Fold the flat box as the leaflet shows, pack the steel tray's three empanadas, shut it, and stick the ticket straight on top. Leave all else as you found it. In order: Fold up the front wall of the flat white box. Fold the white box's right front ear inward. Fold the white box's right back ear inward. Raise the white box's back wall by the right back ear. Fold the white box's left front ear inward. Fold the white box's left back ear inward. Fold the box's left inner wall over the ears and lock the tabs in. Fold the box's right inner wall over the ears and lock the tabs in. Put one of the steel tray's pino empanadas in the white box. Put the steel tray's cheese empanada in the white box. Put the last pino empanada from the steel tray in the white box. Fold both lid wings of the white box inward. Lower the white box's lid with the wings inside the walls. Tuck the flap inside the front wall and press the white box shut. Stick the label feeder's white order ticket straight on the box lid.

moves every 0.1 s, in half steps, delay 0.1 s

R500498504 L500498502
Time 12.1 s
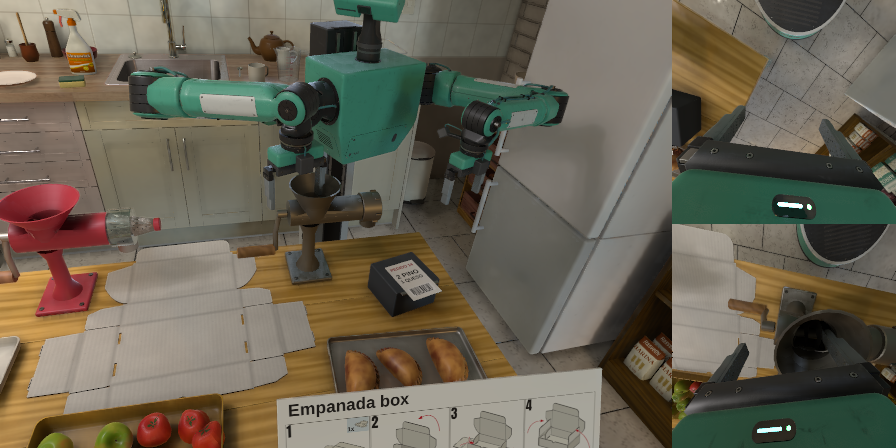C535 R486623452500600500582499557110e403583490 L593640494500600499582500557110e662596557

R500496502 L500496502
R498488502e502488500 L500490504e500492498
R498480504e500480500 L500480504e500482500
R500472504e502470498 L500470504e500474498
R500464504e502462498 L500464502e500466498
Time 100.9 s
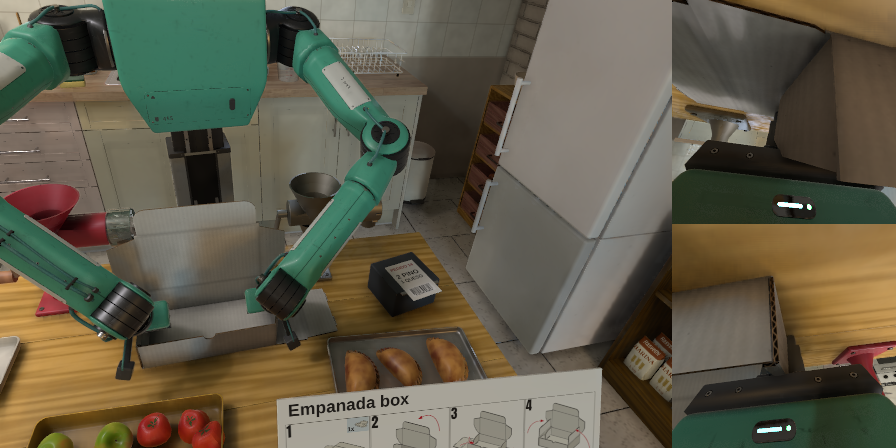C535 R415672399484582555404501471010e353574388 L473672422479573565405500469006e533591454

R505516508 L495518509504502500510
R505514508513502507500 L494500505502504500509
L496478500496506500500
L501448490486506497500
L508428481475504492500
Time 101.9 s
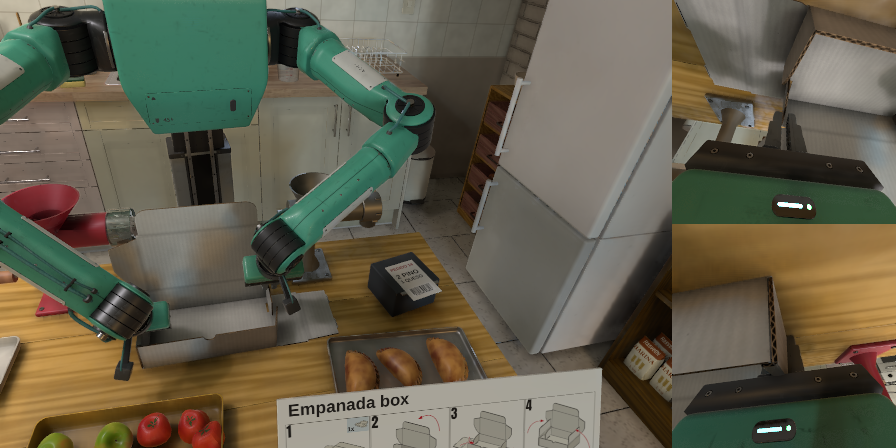C535 R416672399485581556404501473009e352573388 L475657418484588545404497472008e544577458

R490500505 L539508504468496517492
R472500503 L549518505470496521500
R454502501e484500502 L557528508472494523500
R439504498 L565538511472494523500
R441506498 L569544511474494523500e545526590
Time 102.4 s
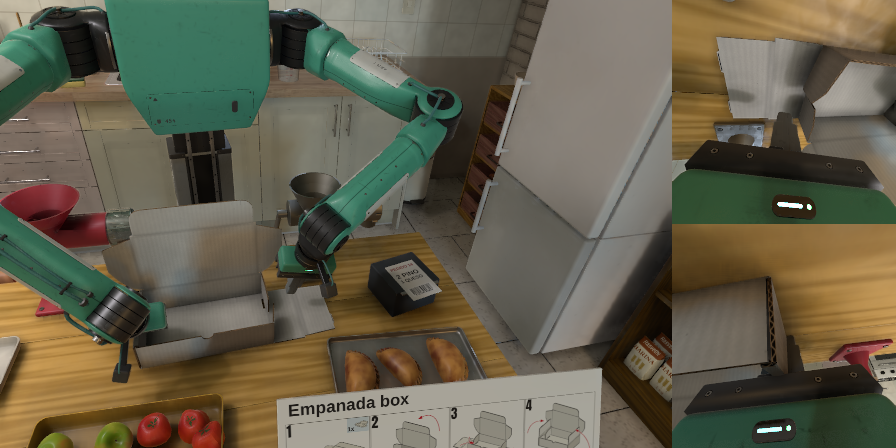C535 R413671398483579558405501470009e350573388 L488661418467592519408473472000e561579477

R456514498504504504500 L559538508480494520500
R474518499 L543528504487496513500
R480520500 L520516502493498507500
hold
hold
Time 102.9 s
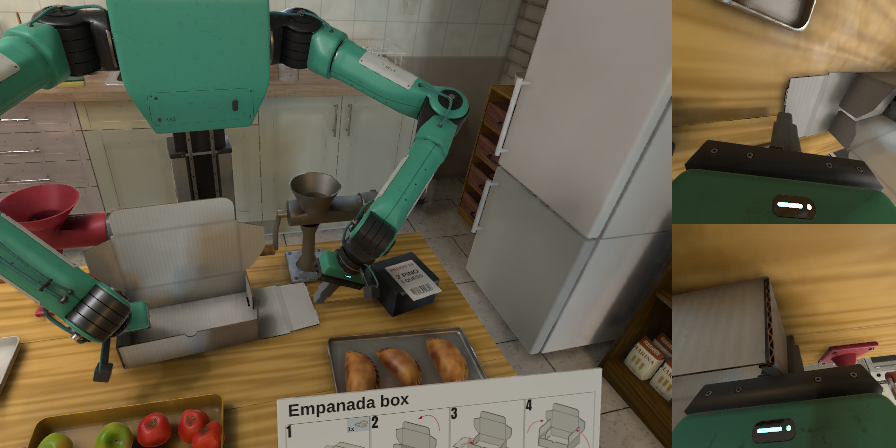C535 R406672398483581557405502469009e345572389 L501669420453588503414455475000e568584493

hold
L498500498
hold
R484516502511506507500 L487494493
R488516501511504507500 L470488485
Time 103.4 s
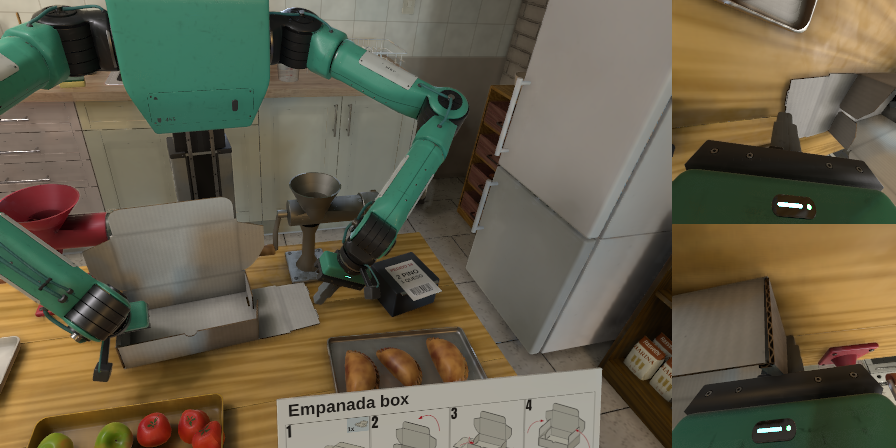C535 R406672398483581556405502469009e344572389 L501669420453588502414455475000e568584493

R492516501511502507500 L451486475501500494500
R494516501513500507500 L434494466502496484500
R496516500513498505500 L422500462502494476500
L418502460501492472500
L420504464501494474500e439488410
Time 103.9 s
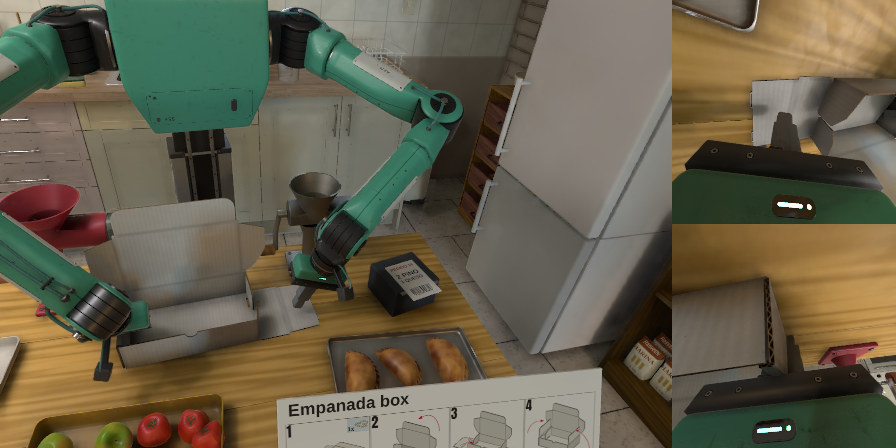C535 R406672398482581556405501469009e345572389 L487667413461592502411464473000e562583480

L425504471502496484500e442494425
L429500475501498492500
L434500479
L439500472
L446502461
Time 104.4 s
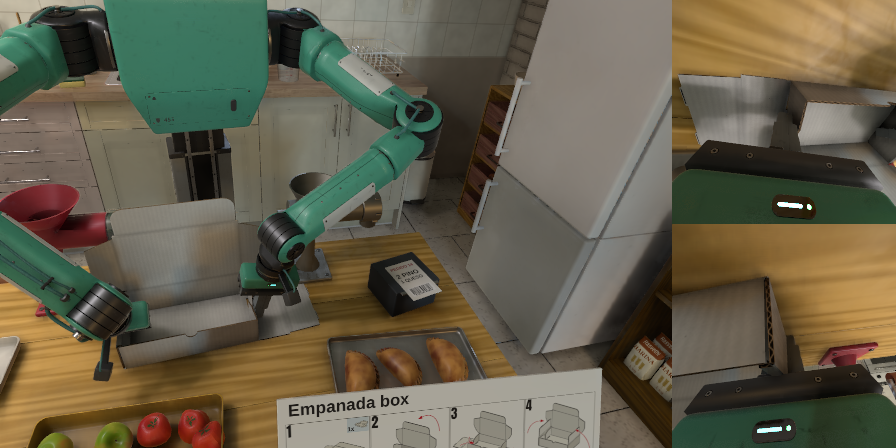C535 R406672398482581555405501469009e345572389 L468668406474597502408476469000e547582462

L459500454
L475500456
L489500469
hold
L502500496
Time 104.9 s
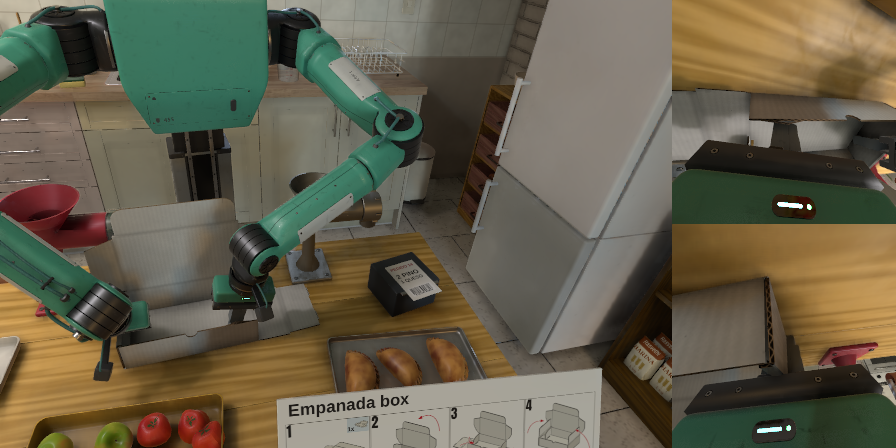C535 R406672398482581555405501469009e345572389 L458668396474597503408476469000e537585455

hold
hold
hold
L505500512
L515500533
L535502547
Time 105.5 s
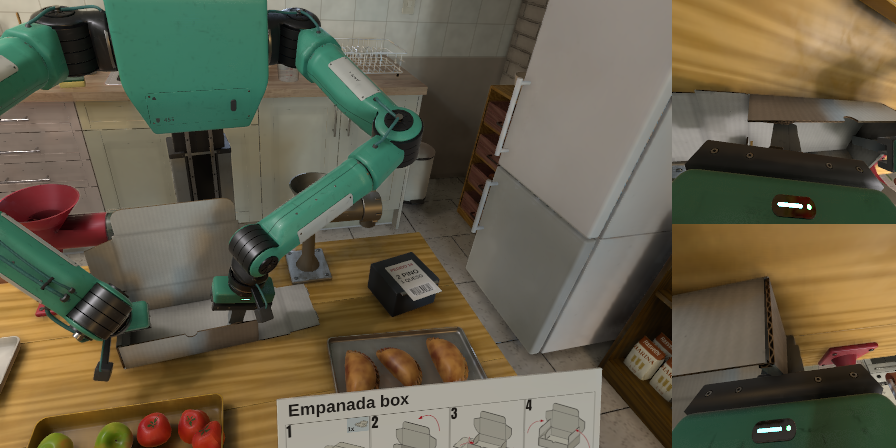C535 R406672398482581555405501469009e345572389 L458668397474597502408476469000e538584455

L555502551
L575502545500500504500
L586502536501500508500e565488562
L588504537499500512500
L587504545500502516500
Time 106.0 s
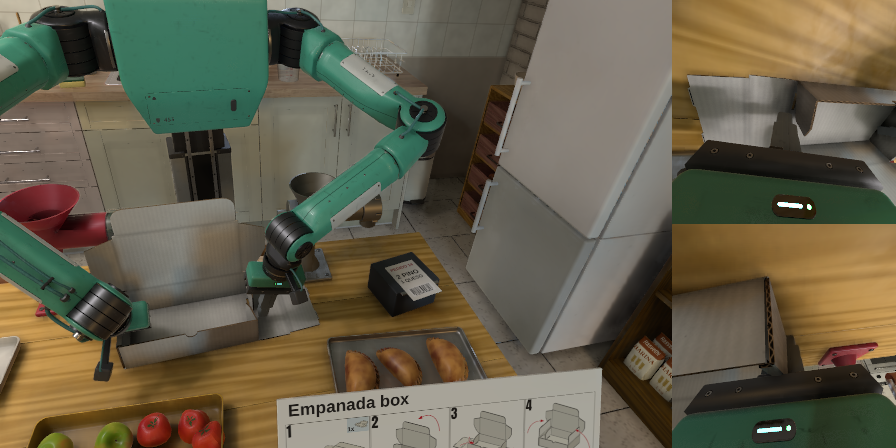C535 R406672398482581555405501469009e345572389 L474668408472596502409474469000e553582468

L586504554500502520500
L586504554498502522500
L573504547498502520500
L556504535499502514500
L534502519499500508500
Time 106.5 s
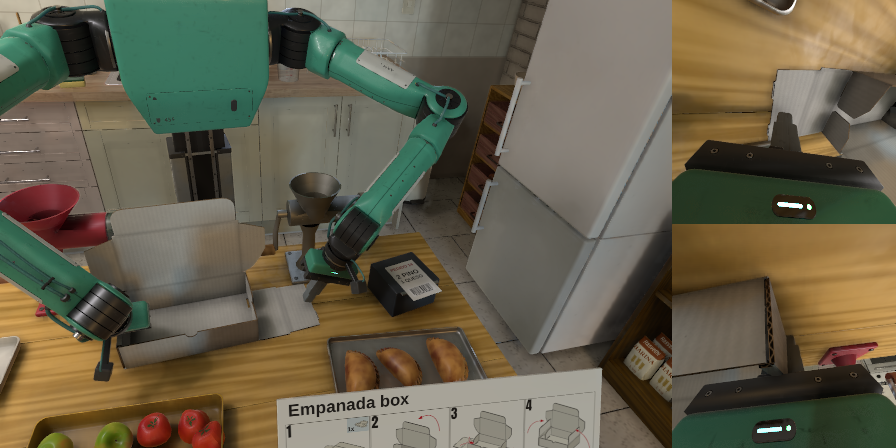C535 R406672398482581555405500469009e345572389 L497669422456590501414458471000e568583492

L513502509
hold
hold
hold
hold
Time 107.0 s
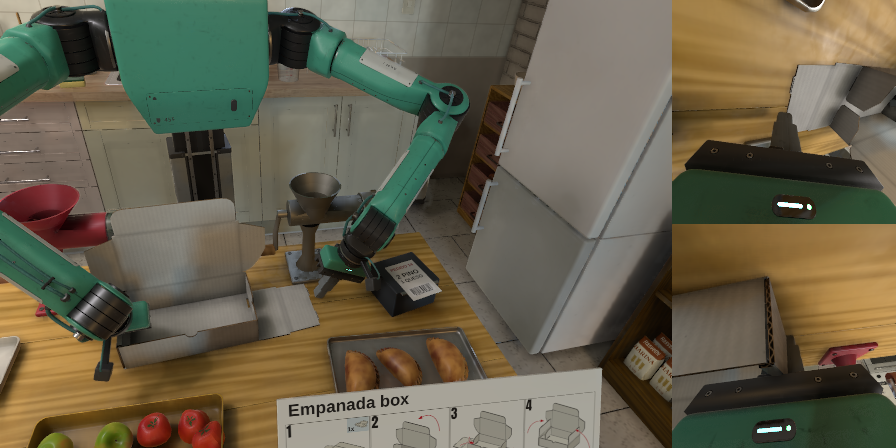C535 R406672398482581555405500469009e345572389 L501669424452588500416454472000e570583498

hold
L500500496
hold
L500500496
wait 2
R494512503516498498500 L498510496500500502500
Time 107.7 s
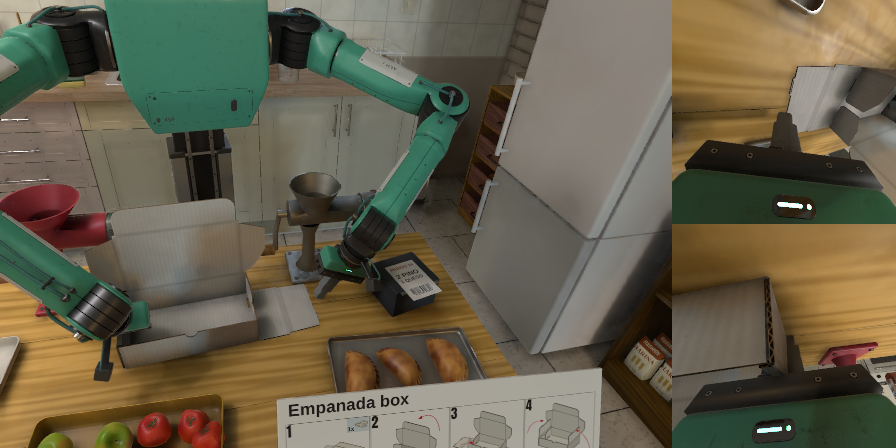C535 R406672398482581555405500469009e345572389 L501669424452588500416455472000e570583497

R494510505517498492500 L495518494
R494510505517498490500 L496514496500500502500
R494510505515498490500 L496504498
L485500495
R497512506512498501500 L473496493
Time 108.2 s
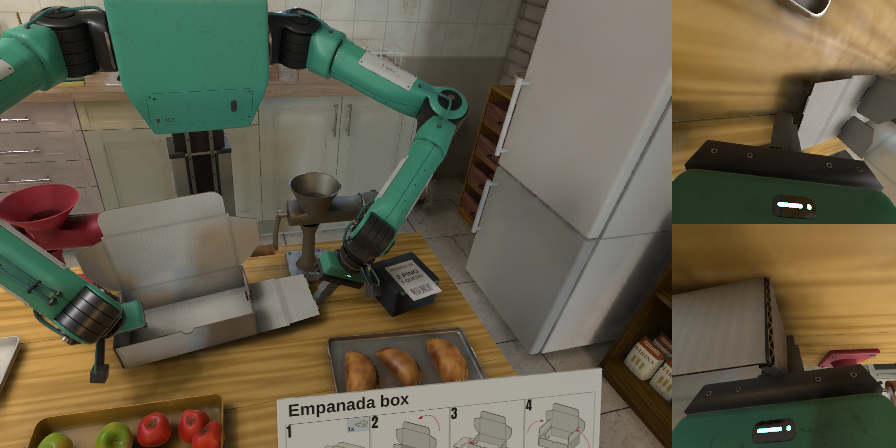C535 R406672398489581558406510468009e341573390 L501672423451587500416453471000e570585497

L477482492498500502500
R497512506511498505500 L487470495498500504510
R497512506509498509500 L490464497497500506506
R497512506509498511500 L481466496497502510508
R497512506509498511500 L481470494497502512500
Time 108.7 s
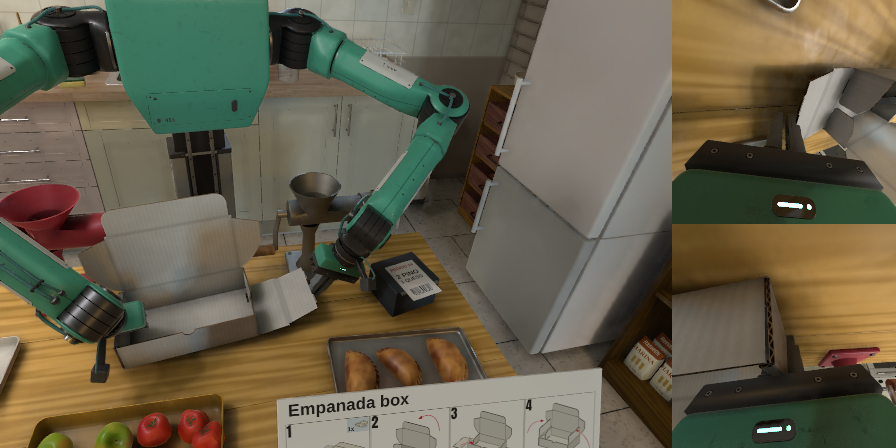C535 R406672398487581557405506469009e342573389 L496666422448585499418450472002e570584496

R495512507509498513500e538510494 L477468494497502514540
R495512507509498511500e532510495 L461464494500502516529e497498492
L445460491502504516521
R495512507511500505500 L429466489507508511500
R495510507513500505500 L421480490513512509500
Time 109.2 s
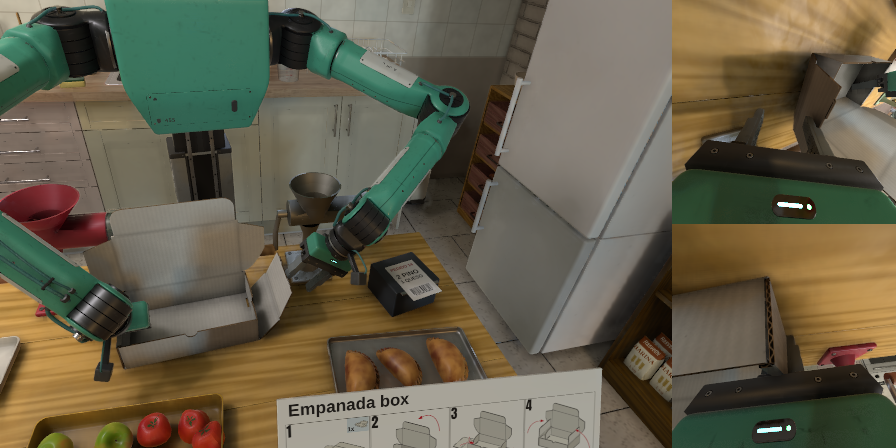C535 R406672398482581555405501468009e345571388 L487656420437578500425439475058e569584495

L423494490517514508500
L427502493517514506492
L431508495519516504500
L435510496520516502492
L447508497520514498500
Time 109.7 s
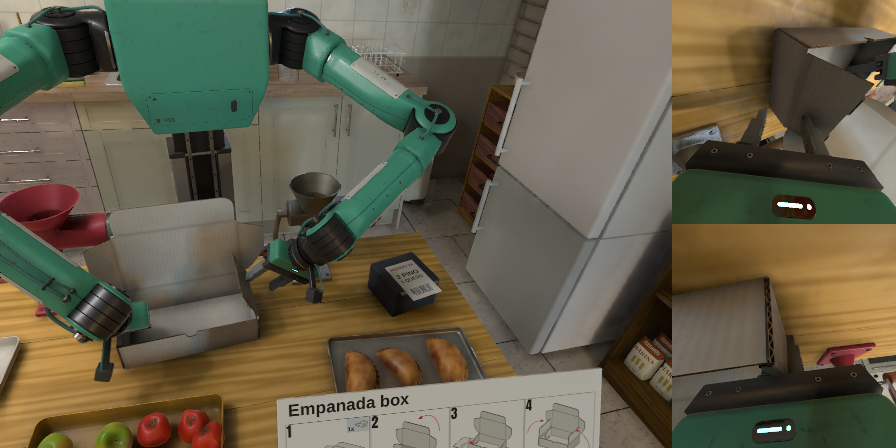C535 R406672398481581555405500468009e346571388 L468656418434572521425439475042e559588480

L458506500518510494500
L472506501513506491500
L488510499510504483500
L494512499512502475500
L494514499513502469497
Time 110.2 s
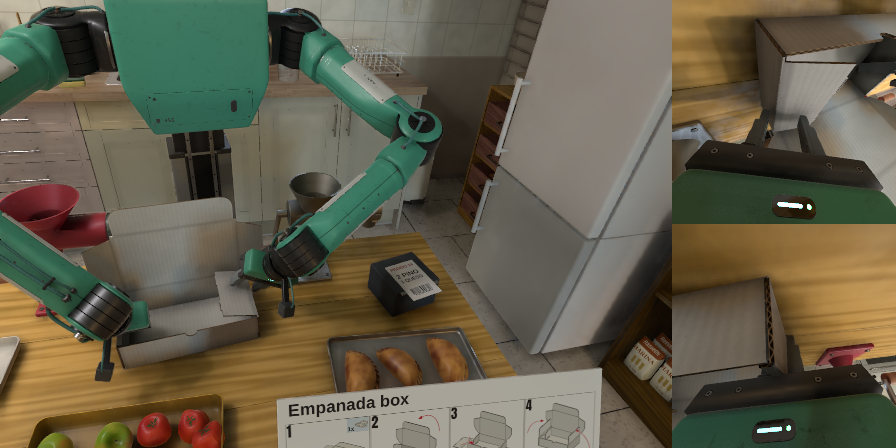C535 R405672397481581555406500467009e346571388 L461658417443574535418450472042e550589468

L496516498514502464500
L498518500514500464500
L498522500513500465500e453476452
L500524500511500465496
L502524500509500467500
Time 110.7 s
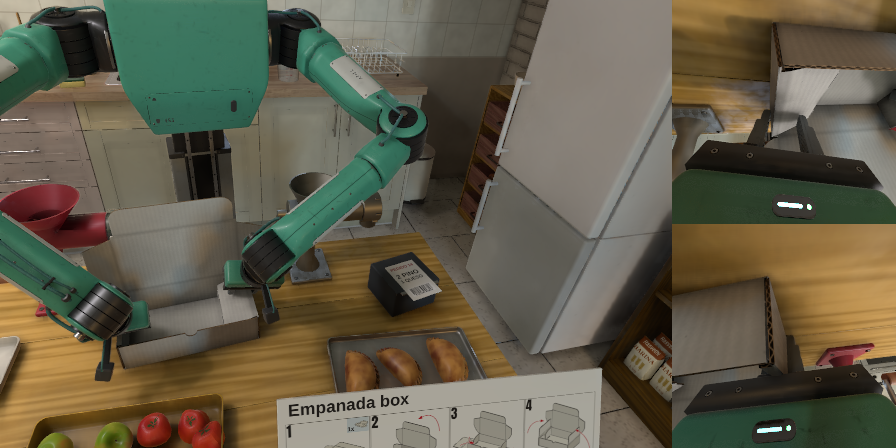C535 R405672398481581555406500467009e346571388 L460661417468583546407482469036e539582455

L502534500507500473503
L504544502504500483500
L508550503501500492500
L517538504500500496500
L523524508
